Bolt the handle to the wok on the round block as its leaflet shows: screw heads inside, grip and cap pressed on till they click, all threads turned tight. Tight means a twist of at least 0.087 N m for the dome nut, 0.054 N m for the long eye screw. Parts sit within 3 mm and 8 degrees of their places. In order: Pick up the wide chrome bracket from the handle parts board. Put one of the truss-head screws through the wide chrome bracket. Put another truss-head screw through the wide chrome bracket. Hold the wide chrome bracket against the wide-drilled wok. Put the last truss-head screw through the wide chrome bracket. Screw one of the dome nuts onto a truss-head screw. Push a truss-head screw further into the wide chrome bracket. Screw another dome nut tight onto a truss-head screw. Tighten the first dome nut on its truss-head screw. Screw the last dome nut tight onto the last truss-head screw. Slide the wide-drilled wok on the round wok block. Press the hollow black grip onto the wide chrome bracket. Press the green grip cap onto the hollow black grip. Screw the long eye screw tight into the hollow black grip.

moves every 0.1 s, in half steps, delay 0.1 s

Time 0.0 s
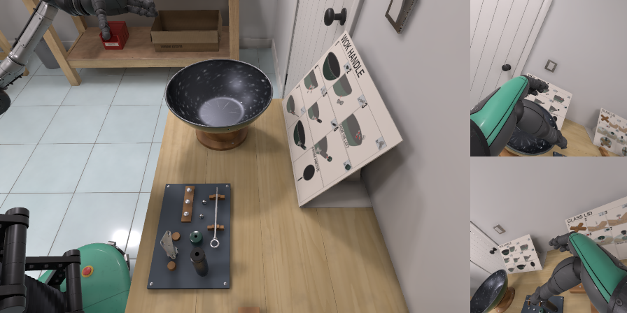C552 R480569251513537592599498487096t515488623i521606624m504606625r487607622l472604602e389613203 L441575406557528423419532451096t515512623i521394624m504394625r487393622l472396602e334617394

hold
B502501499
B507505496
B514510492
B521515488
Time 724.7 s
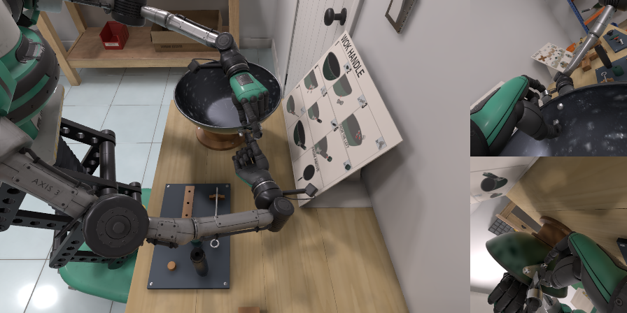C552 R508636373473445579480583551006t514532624i517561626m507544572r490541565l479540559e451607299 L509628371518587454468550581044t515491624i515408625m506455563r490457556l478458551e425589458

Rt489504500i510495500
Rt492506500i507494499
Rt499507500i502493499
Rt506510499i496490497
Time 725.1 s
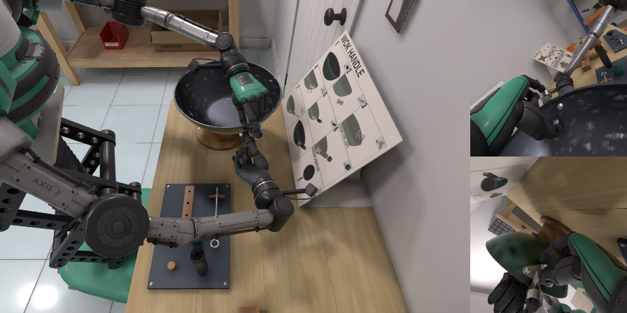C552 R508636373473445579480583551000t504536625i526556625m507544572r490541565l479540559e451607299 L509628371518587454468550581044t515491624i515408625m506455563r490457556l478458551e425589458

Rt510511499i494488497
Rt511506500i496492498
Rt510506499
Ri498492497
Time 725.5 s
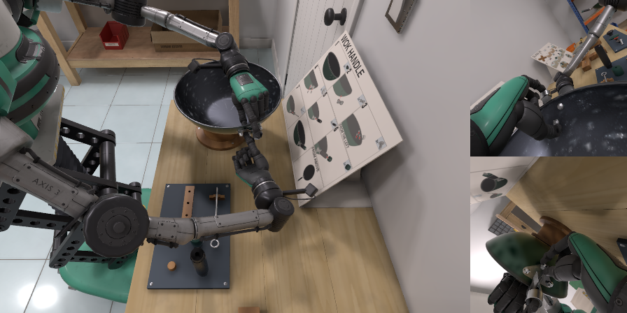C552 R508637373473445579480583551000t508539625i523553626m507544572r490541565l479540559e451607299 L509628371518587453468550581044t515491624i515408625m506455563r490457556l478458551e425589458

Rt509508497i496491496
Rt509508497
Rt510509496i497490495
Rt509511496i498489495
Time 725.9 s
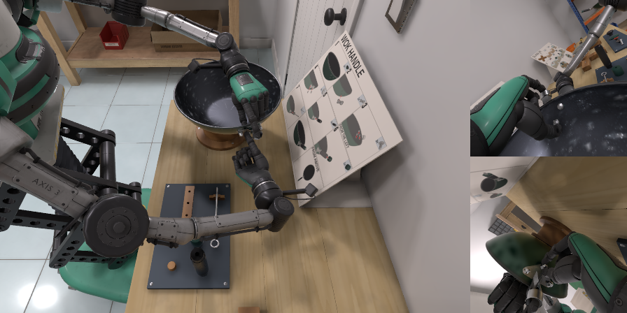C552 R508637373473445579480583551000t511537625i519555626m507544572r490541565l479540559e451607299 L509628371518587453468550581044t515491624i515408625m506455563r490457556l478458551e425589458

Rt509512496
hold
Rt502498500i499502500
Rt501495500i499505500
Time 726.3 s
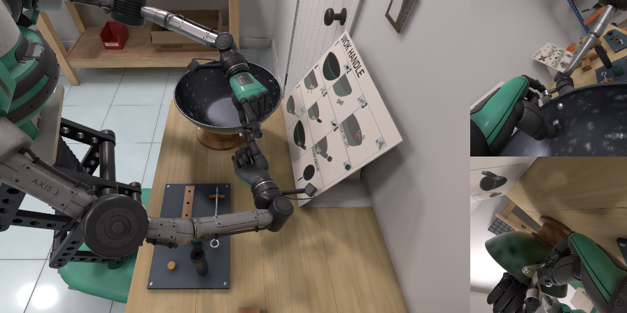C552 R508636373472445579480583551000t514537625i516555625m507544572r490541565l479540559e451607299 L509628371518587454468550581044t515491624i515408625m506455563r490457556l478458551e425589458

Rt501494500i499506500
Rt498496500i502504500
Rt494499500i507501500
Rt490503500i510497500
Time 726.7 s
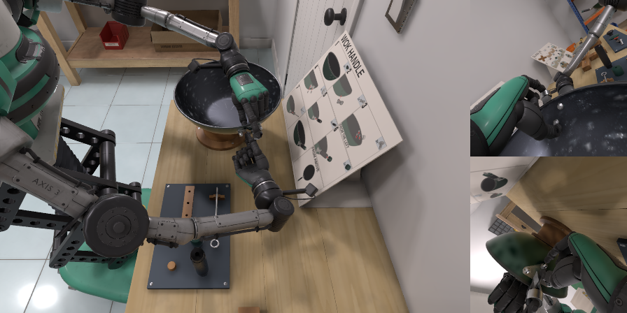C552 R508636373473445579480583551006t514532625i517561626m507544572r490541565l479540559e451607299 L509628371518587453468550581044t515491624i515408625m506455563r490457556l478458551e425589458

Rt490505500i509494500
Rt495506500i504493500
Rt503509499i498491498
Rt509511499i494488497
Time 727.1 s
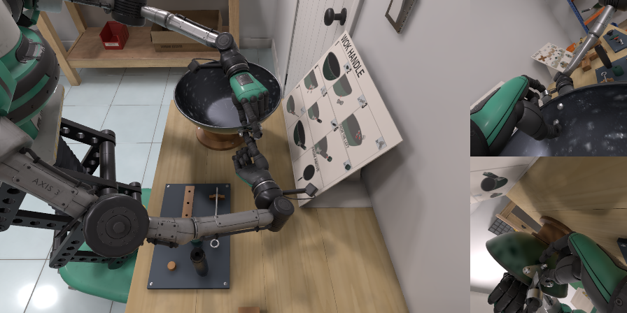C552 R508636373473445579480583552000t504537625i527555626m507544572r490541565l479540559e451607299 L509628371518587454468550581044t515491624i515408625m506455563r490457556l478458551e425589458

Rt511507499i495491497
hold
Rt510506499i498492497
Rt509508498i497492496
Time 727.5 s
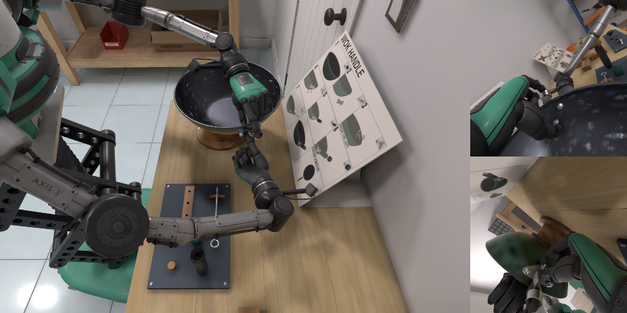C552 R508637373473445579480583551000t509539625i523553626m507544572r490541565l479540559e451607299 L509628371518587453468550581044t515491624i515408625m506455563r490457556l478458551e425589458

Rt510508497i497491496
Rt510509497i497490496
Rt509510496i497489495
Rt509511496
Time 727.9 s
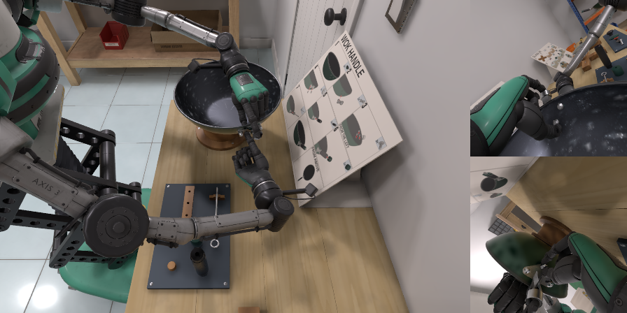C552 R508636373473445579480583551000t511537625i520555626m507544572r490541565l479540559e451607299 L509628371518587453468550581044t515491624i515408625m506455563r490457556l478458551e425589458

Rt508512496
Rt503498500i499501500
Rt502496500i499504500
Rt502494500i499506500
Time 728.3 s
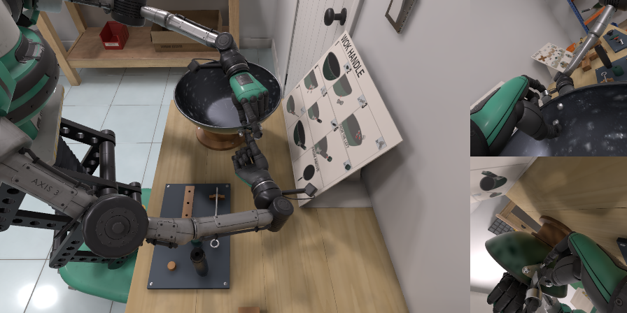C552 R508636373473445579480583551001t514535625i516557626m507544572r490541565l479540559e451607299 L509628371518587454468550581044t515491624i515408625m506455563r490457556l478458551e425589458

Rt500496500i501504500
Rt495498500i505502500
Rt490502500i509498500
Rt489505500i510495500
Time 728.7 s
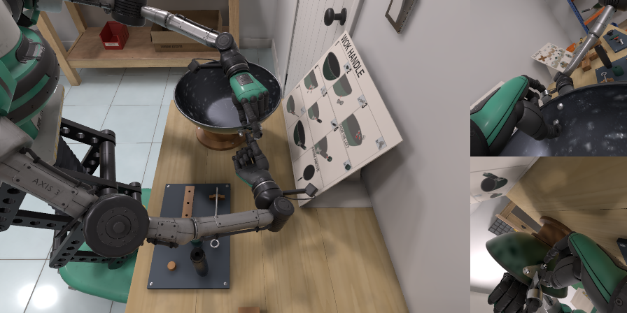C552 R508637373473445579480583551005t511533625i521560626m507544572r490541565l479540559e451607299 L509628371518587453468550581044t515491624i515408625m506455563r490457556l478458551e425589458

Rt493506500i506494500
Rt500507500i500492499
Rt508510499i496489497
Rt510511498i494488496
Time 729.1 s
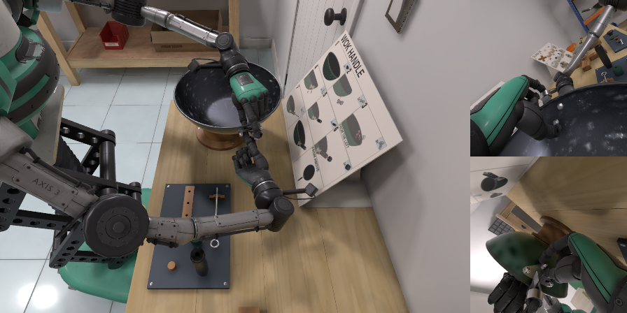C552 R508636373473445579480583551000t507540625i525553625m507544572r490541565l479540559e451607299 L509628371518587454468550581044t515491624i515408625m506455563r490457556l478458551e425589458

Rt510506499i495492497
hold
Rt510506498i498492497
Rt510508497i498492496
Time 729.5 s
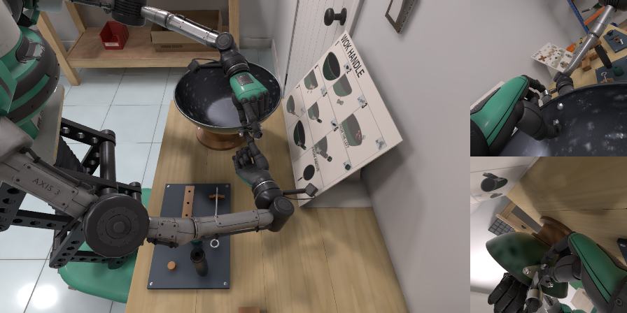C552 R508637373473445579480583551000t508539625i522554626m507544572r490541565l479540559e451607299 L509628371518587453468550581044t515491624i515408625m506455563r490457556l478458551e425589458

Rt510509497i498491496
Rt510510497i497490496
Rt509511496
hold
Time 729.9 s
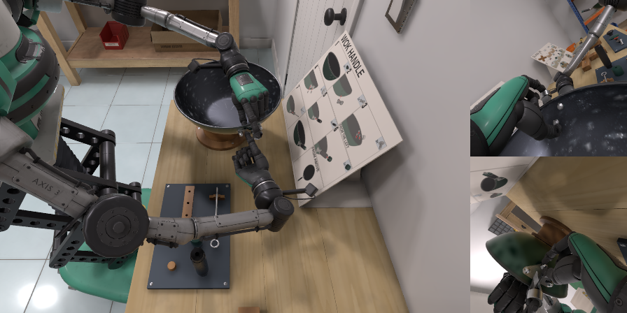C552 R508636373473445579480583551000t512537625i518556626m507544572r490541565l479540559e451607299 L509628371518587453468550581044t515491624i515408625m506455563r490457556l478458551e425589458

hold
Rt502498500i498502500
Rt502494500i498505500
Rt501494500
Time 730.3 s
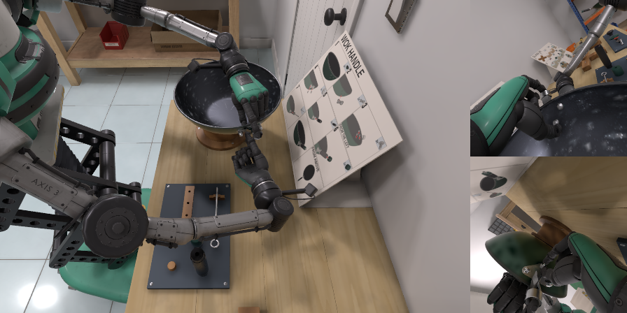C552 R508636373473445579480583551001t514535625i517557626m507544572r490541565l479540559e451607299 L509628371518587454468550581044t515491624i515408625m506455563r490457556l478458551e425589458

Rt497497500i503503500
Rt492501500i508500500
Rt489504500i510496500
Rt490505500i508495500
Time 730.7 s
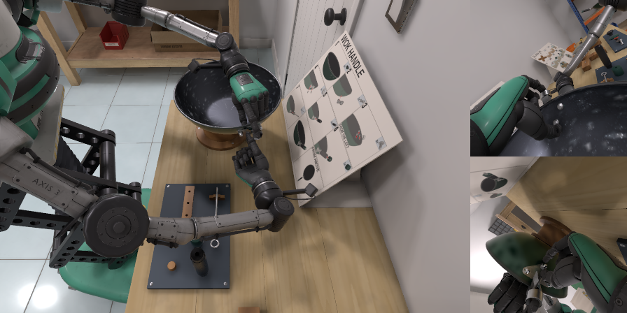C552 R508637373473445579480583551005t511533625i521560626m507544572r490541565l479540559e451607299 L509628371518587454468550581044t515491624i515408625m506455563r490457556l478458551e425589458

Rt497506500i502493499
Rt505509499i497490497
Rt510512498i494488496
Rt511507499i496492497
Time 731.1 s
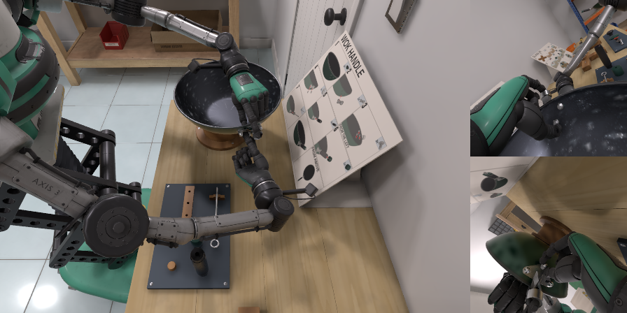C552 R508636373473445579480583551000t507540624i524553625m507544572r490541565l479540559e451607299 L509628371518587453468550581044t515491624i515408625m506455563r490457556l478458551e425589458

hold
Ri497492497
Rt509507498
Rt509508497i496491496
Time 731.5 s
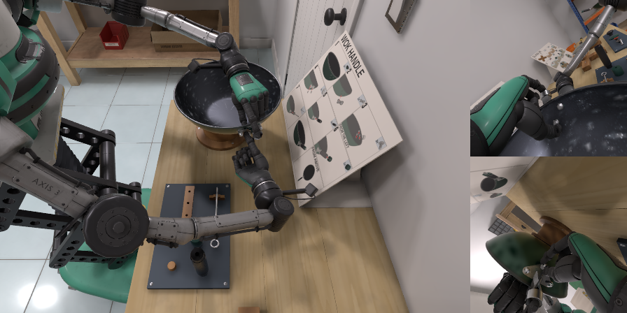C552 R508636373473445579480583551000t509539625i522554626m507544572r490541565l479540559e451607299 L509628371518587453468550581044t515491624i515408625m506455563r490457556l478458551e425589458

Rt510509497
Rt510511496
Ri499489496
hold
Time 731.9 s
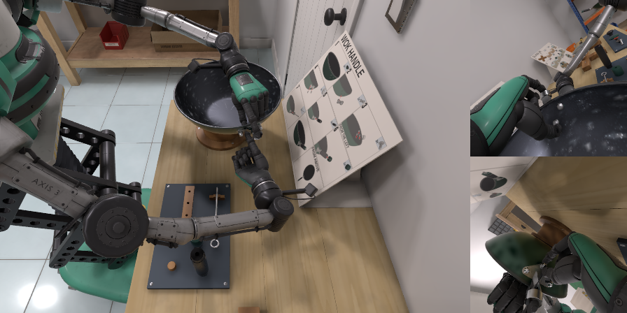C552 R508636373472445579480583551000t513537625i518555626m507544572r490541565l479540559e451607299 L509628371518587454468550581044t515491624i515408625m506455563r490457556l478458551e425589458

Rt503498500i498501500
Rt502495500i499504500
Rt502494500i499505500
Rt499496500i501504500
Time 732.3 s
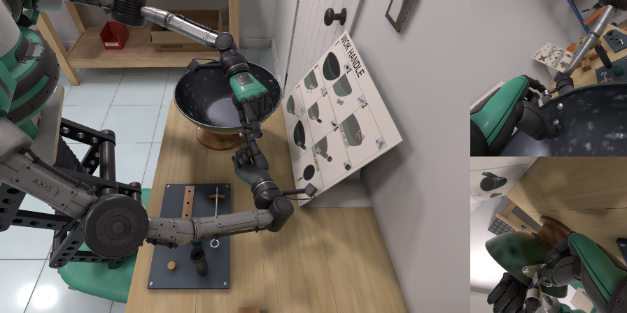C552 R508636373473445579480583551003t515534625i516558626m507544572r490541565l479540559e451607299 L509628371518587454468550581044t515491624i515408625m506455563r490457556l478458551e425589458

Rt494499500i506501500
Rt489503500i509498500
Rt489505500i510495500
Rt494506500i505494499
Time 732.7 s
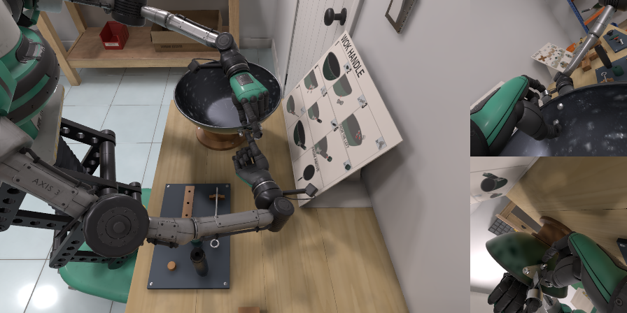C552 R508637373473445579480583551002t506535625i525559626m507544572r490541565l479540559e451607299 L509628371518587454468550581044t515491624i515408625m506455563r490457556l478458551e425589458

Rt502508499i499491498
Rt509511499i495488497
Rt510511498i494488496
Rt510505499i496492497
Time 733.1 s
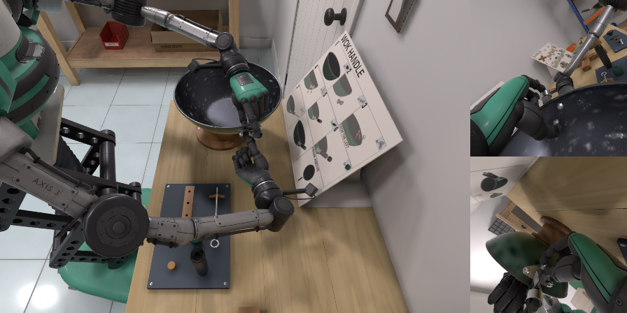C552 R508637373473445579480583551000t507541625i524553626m507544572r490541565l479540559e451607299 L509628371518587453468550581044t515491624i515408625m506455563r490457556l478458551e425589458

Rt510505499
Rt510506498i497492497
Rt510508497i497492496
Rt510509497i497491496
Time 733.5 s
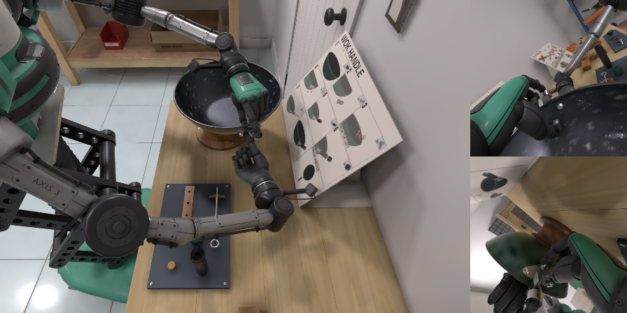C552 R508637373473445579480583551000t509539625i522554626m507544572r490541565l479540559e451607299 L509628371518587453468550581044t515491624i515408625m506455563r490457556l478458551e425589458

Ri498490495
Rt509511496i498489495
hold
Rt507512496
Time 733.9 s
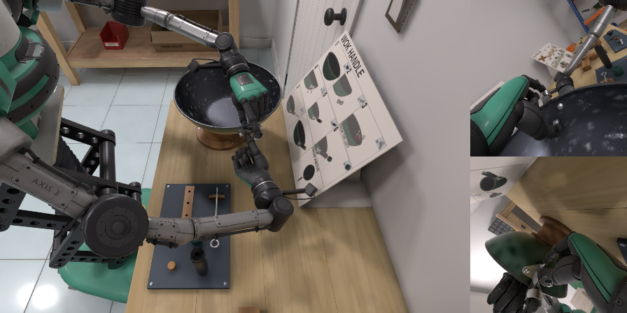C552 R508636373472445579480583551000t513537625i518555625m507544572r490541565l479540559e451607299 L509628371518587454468550581044t515491624i515408625m506455563r490457556l478458551e425589458

Rt503497500i499503500
Rt502494500i499506500
Rt501494500
Rt496497500i503503500
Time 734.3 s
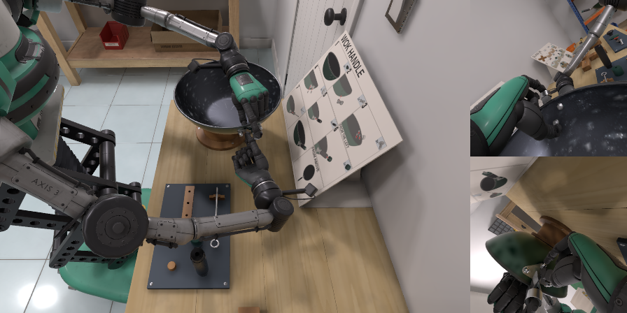C552 R508636373473445579480583551005t515532625i516560625m507544572r490541565l479540559e451607299 L509628371518587453468550581044t515491624i515408625m506455563r490457556l478458551e425589458

Rt491501500i508499500
Rt489504500i510496500
Rt492506500i508494500
Rt499507500i502493500
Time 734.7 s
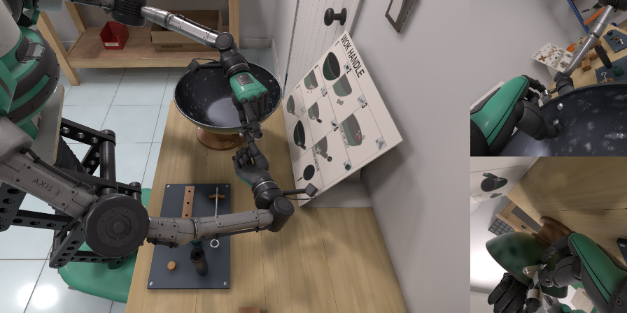C552 R508637373473445579480583551002t506534625i525558625m507544572r490541565l479540559e451607299 L509628371518587453468550581044t515491624i515408625m506455563r490457556l478458551e425589458

Rt506510499i496490498
Rt510511498i494487496
Rt510506499i495491497
Ri497492497
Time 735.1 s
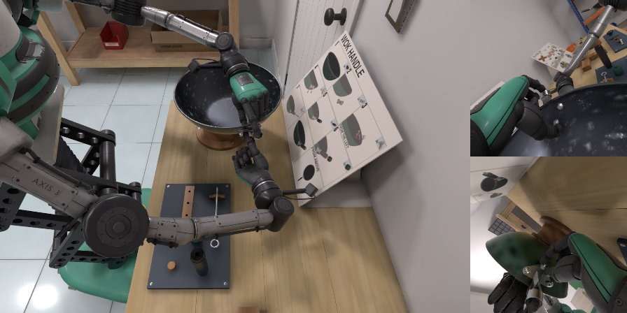C552 R508636373473445579480583551000t508540624i523553626m507544572r490541565l479540559e451607299 L509628371518587453468550581044t515491624i515408625m506455563r490457556l478458551e425589458

Rt510506499i497492497
Rt509508498
Rt510509497i497491496
Ri497490495
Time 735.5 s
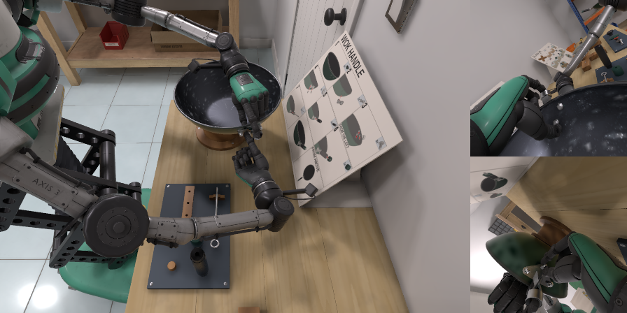C552 R508637373473445579480583551000t509538625i522554626m507544572r490541565l479540559e451607299 L509628371518587453468550581044t515491624i515408625m506455563r490457556l478458551e425589458

Rt510510496
Rt509511496i498489496
hold
Rt503498500i499502500
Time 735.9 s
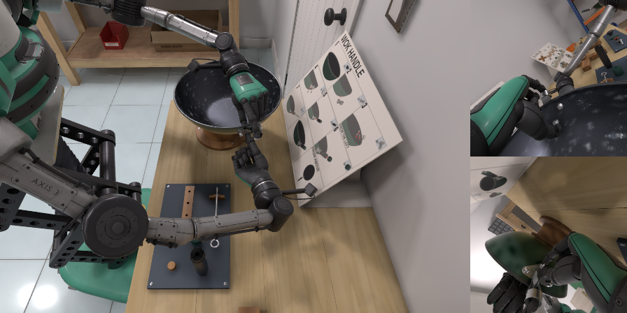C552 R508636373472445579480583551000t514537624i516555626m507544572r490541565l479540559e451607299 L509628371518587454468550581044t515491624i515408625m506455563r490457556l478458551e425589458

Rt502494500i499505500 Lt502482499
Rt501494500i499506500
Rt498496500i502504500
Rt493500500i507500500
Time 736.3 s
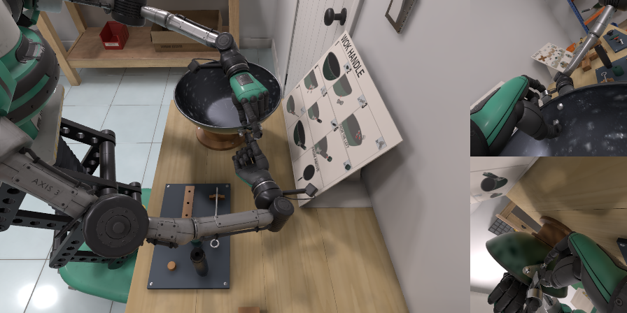C552 R508636373473445579480583551006t515532624i516561626m507544572r490541565l479540559e451607299 L509628371518587453468550581044t515491625i515408625m506455563r490457556l478458551e425589458

Rt489503500i510496500
Rt490505500i509494500
Rt496506500i504494499
Rt504509499i498491498
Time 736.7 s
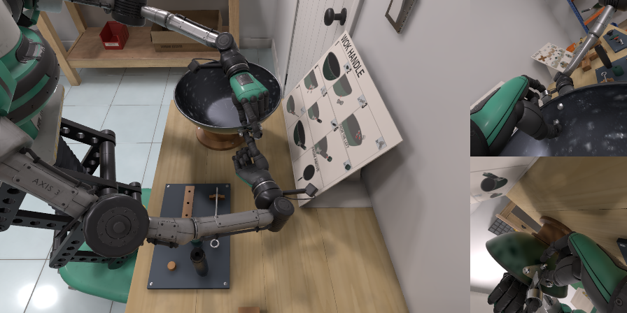C552 R508636373473445579480583551000t504535625i526556626m507544572r490541565l479540559e451607299 L509628371518587454469550581044t515491625i515408625m506455563r490457556l478458551e425589458

Rt510511499i495488497
Rt511507500i495491498
Lt501482498
Rt509506499
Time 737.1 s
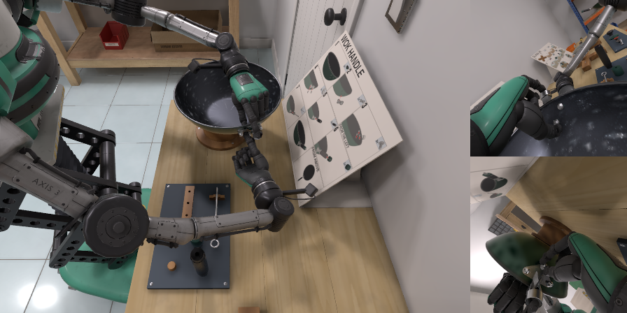C552 R508637373473445579480583551000t509539625i523553626m507544572r490541565l479540559e451607299 L509628371518587454469550581044t515491625i515408625m506455563r490457556l478458551e425589458

Rt509507498i497492496
Rt509508497i497491496
hold
Rt509510496i497490495
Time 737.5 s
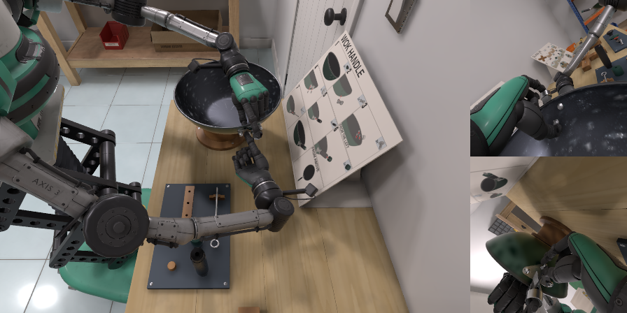C552 R508637373473445579480583551000t510538625i521554626m507544572r490541565l479540559e451607299 L509628371518587454469550581044t515491625i515408625m506455563r490457556l478458551e425589458

hold
Rt509511496
Rt503498500i499501500
Rt501496500i500503500
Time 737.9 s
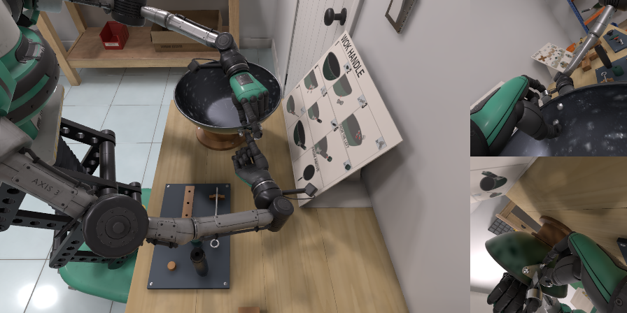C552 R508636373472445579480583551000t513537624i518555625m507544572r490541565l479540559e451607299 L509628371518587454468550581044t515491625i515408625m506455563r490457556l478458551e425589458

Rt500494500i500505500
Rt499496500i501504500
Rt496499500i505501500
Rt492502500i507498500
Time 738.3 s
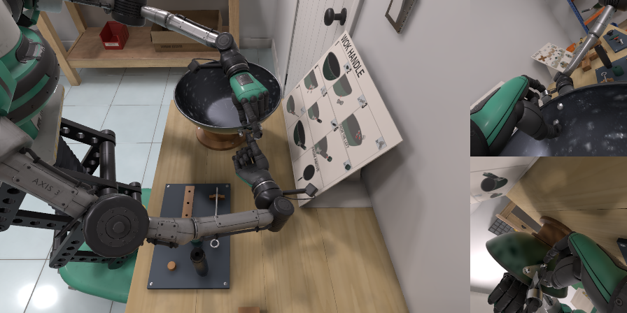C552 R508636373473445579480583551005t512532624i518560626m507544572r490541565l479540559e451607299 L509628371518587453468550581044t515491625i515408625m506455563r490457556l478458551e425589458

Rt491504500i508495500
Rt495505500i505494500
Rt502507500i500493499
Rt508510499i495489497
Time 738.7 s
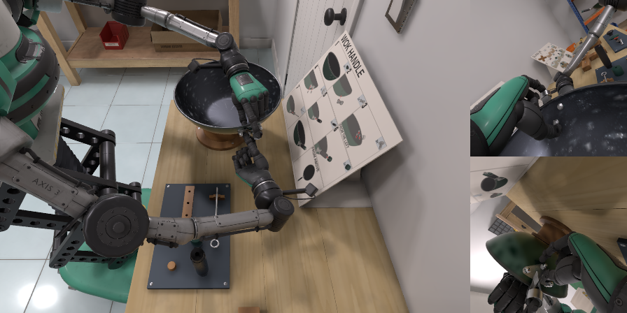C552 R508636373473445579480583551000t504537624i527555626m507544572r490541565l479540559e451607299 L509628371518587454468550581044t515491625i515408625m506455563r490457556l478458551e425589458

Rt510511498i494488496
Rt510506499i496492497
Ri497493497
hold
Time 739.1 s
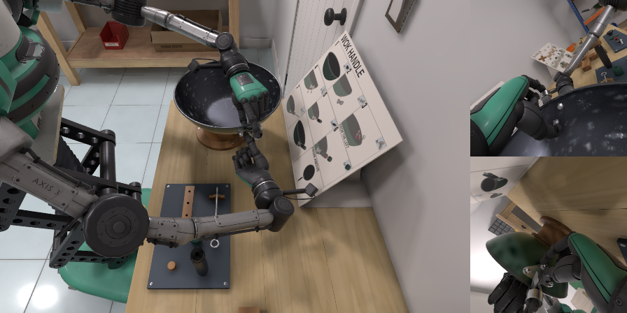C552 R508636373473445579480583551000t508540625i523553626m507544572r490541565l479540559e451607299 L509628371518587453468550581044t515491625i515408625m506455563r490457556l478458551e425589458

hold
hold
Ri498492497
hold
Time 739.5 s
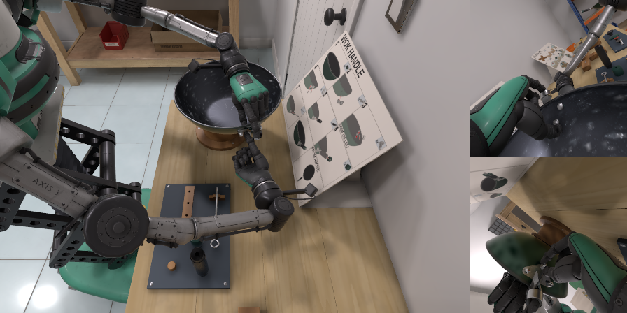C552 R508636373473445579480583551000t509539625i522554626m507544572r490541565l479540559e451607299 L509628371518587453468550581044t515491625i515408625m506455563r490457556l478458551e425589458

Rt508508498
hold
Rt505509497i499491496
Rt500502499i501498498
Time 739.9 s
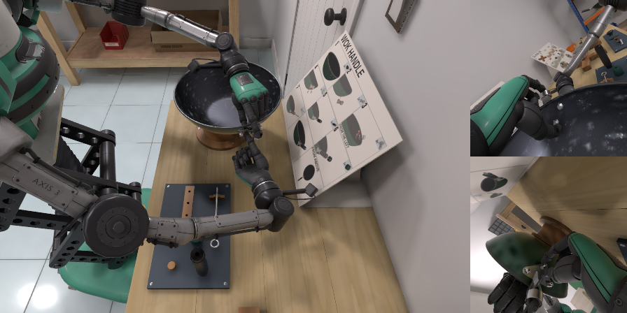C552 R508636373473445579480583551000t510538625i522554626m507544572r490541565l479540559e451607299 L509628371518587453468550581044t515491625i515408625m506455563r490457556l478458551e425589458

Rt496496500i503503500
Ri502504500
Rt500495500i499505500
Rt505495500i496504500
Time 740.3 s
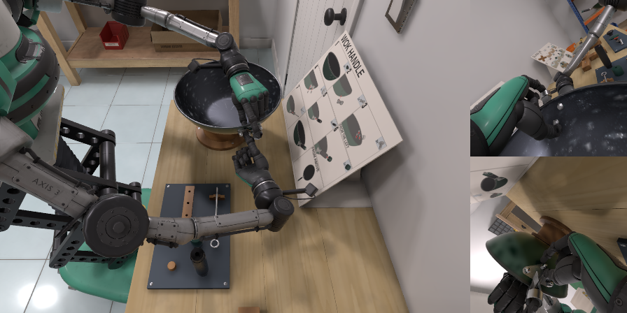C552 R508636373473445579480583551001t506535625i524558625m507544572r490541565l479540559e451607299 L509628371518587453468550581044t515491625i515408625m506455563r490457556l478458551e425589458

Rt507496500i493503500
Rt500501500i501500500
Rt501500500i501500500m500500501
Rt505499500i497502500m500499502r500499501l500499501
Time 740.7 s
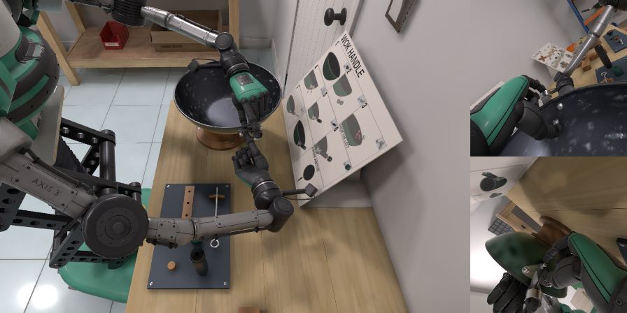C552 R508636373473445579480583551004t508533624i522560625m507544573r490541565l479540559e451607299 L509628371518587454468550581044t515491624i515408625m506455563r490457556l478458551e425589458

hold
Rt507499500
Rt508499500i497500500
Rt510499500i499500500
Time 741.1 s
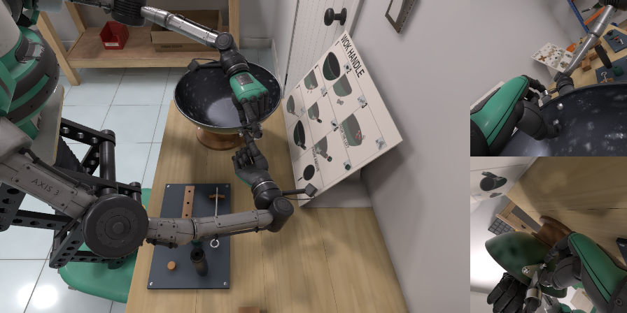C552 R508637373472445579480583551006t509532624i516562625m507543574r490540566l478539559e451607299 L509628371518587454468550581044t515491624i515408625m506455563r490457556l478458551e425589458

R503498501500500500500t510499501
Rt505500501
Rt499500500
Rt497500500
hold
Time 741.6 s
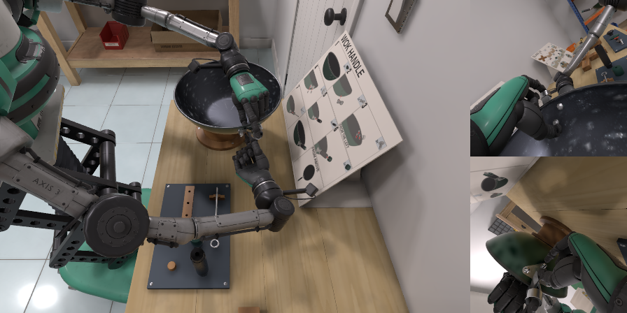C552 R508636373472445579480583551006t517532624i516562625m507543574r490540566l478539559e451607299 L509628371518587454468550581044t515491624i515408625m506455563r490457556l478458551e425589458

Rt498500500
Rt498500500
hold
hold
Rt499499500
hold
hold
Rt500499501
hold
hold
hold
Rt501498500
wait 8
Lt502482499
hold
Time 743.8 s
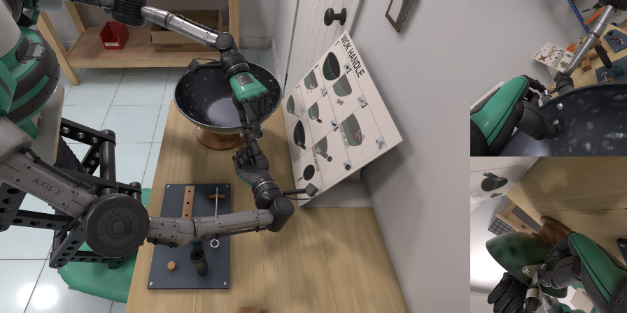C552 R508636373472445579480583551006t515532624i516562625m507543574r490540566l478539559e451607299 L509628371518587454468550581044t515491624i515408625m506455563r490457556l478458551e425589458

hold
Rt500498500 Lt502482498
hold
hold
hold
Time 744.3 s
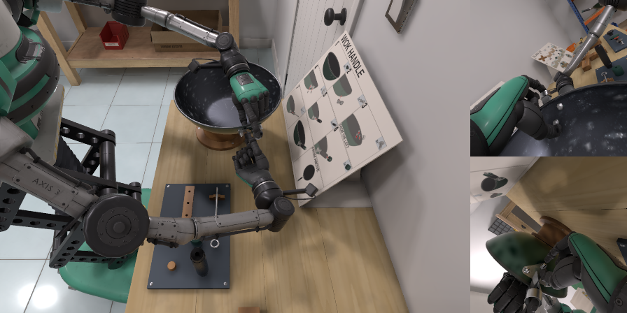C552 R508636373472445579480583551007t515531624i516562625m507543574r490540566l478539559e451607299 L509628371518587454468550581044t515491624i515408625m506455563r490457556l478458551e425589458

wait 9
Rt501498501
hold
hold
R501498502t500498501
R502498504
hold
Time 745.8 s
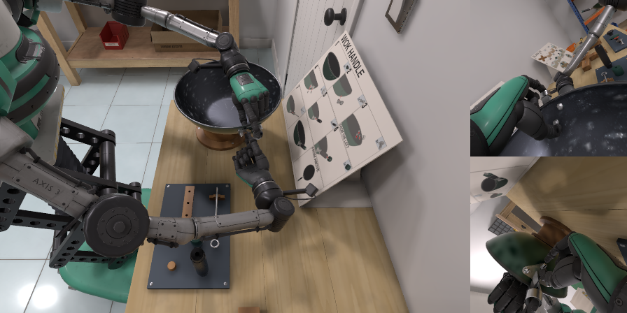C552 R508636373472445579480583551006t515532625i516562625m507543574r490540566l478539559e451607299 L509628371518587454468550581044t515491624i515408625m506455563r490457556l478458551e425589458

R501498502
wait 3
Rt500504500i500496500
Rt500506500i500495500
Rt500506500i500495500
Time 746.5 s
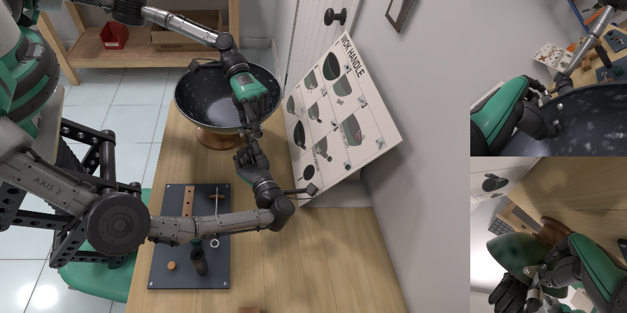C552 R509636373472445579480583552004t515533625i516560626m507543574r490540566l478539559e452607300 L509628371518587454468550581044t515491624i515408625m506455563r490457556l478458551e425589458

Rt500501499i501495500
Rt500505498i500496499
Rt501509497i502492497m500500498r500501498l501500499
Rt501514496i502489496m500500497r500500497l501500497
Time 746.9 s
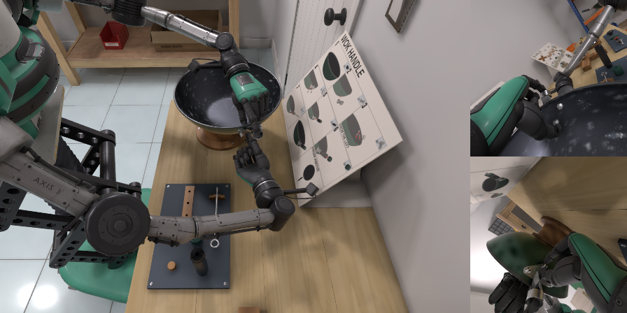C552 R508636373472445579480583552001t515535625i516557626m507543574r490540565l478539559e452607300 L509628371518587454468550581044t515491624i515408625m506455563r490457556l478458551e425589458

Ri502489496m500500497
Rm500500497r500500497l501500497
Rt502512496i501490496m500500497r500500497l501500498
Rt502508498i501494498m500500497l501500498
